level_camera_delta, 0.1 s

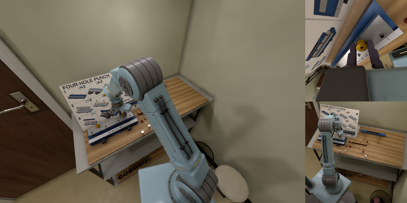R -207 557 445, 0 100 1, 98 0 -21, 25. Head -12 45. Camera 642, 0 71 71, 100 0 0

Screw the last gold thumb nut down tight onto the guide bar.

R504501503499556500475 E500500
